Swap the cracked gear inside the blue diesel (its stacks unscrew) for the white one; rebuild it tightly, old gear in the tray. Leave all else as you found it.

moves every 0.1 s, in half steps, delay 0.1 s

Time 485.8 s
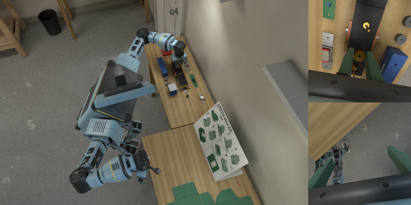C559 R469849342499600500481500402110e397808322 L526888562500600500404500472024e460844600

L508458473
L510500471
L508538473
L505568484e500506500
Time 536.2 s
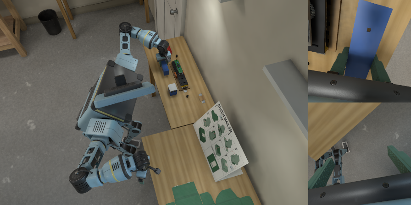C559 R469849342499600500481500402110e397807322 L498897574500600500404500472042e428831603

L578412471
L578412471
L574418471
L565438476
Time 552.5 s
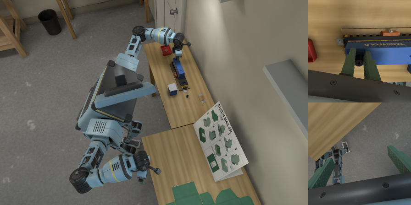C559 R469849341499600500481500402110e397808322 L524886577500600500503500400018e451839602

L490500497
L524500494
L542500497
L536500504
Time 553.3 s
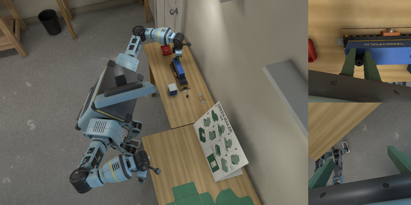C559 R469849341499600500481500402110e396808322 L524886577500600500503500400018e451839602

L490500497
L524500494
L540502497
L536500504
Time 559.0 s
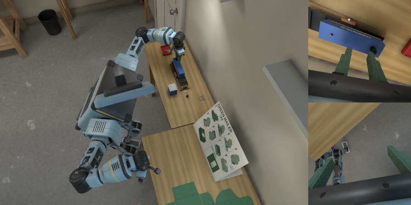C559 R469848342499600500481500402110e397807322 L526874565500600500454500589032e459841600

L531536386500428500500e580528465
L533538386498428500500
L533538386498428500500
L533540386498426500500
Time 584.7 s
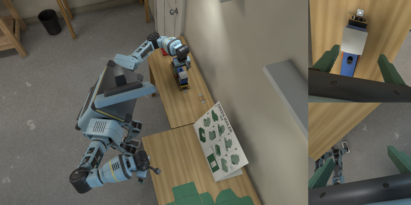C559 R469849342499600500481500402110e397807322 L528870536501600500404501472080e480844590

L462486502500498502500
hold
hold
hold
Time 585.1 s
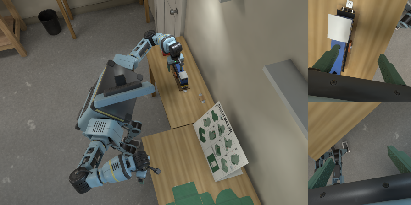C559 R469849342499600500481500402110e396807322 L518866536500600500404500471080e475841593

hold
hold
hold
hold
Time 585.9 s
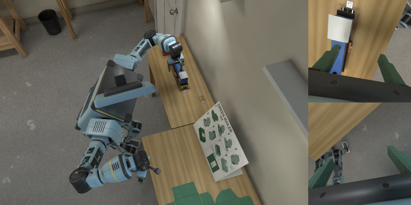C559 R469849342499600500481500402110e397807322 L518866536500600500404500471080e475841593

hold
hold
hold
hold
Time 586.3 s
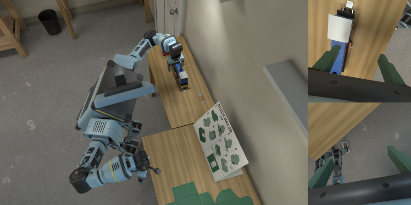C559 R469849342499600500481500402110e397807322 L518866536500600500404500471080e475841593

done
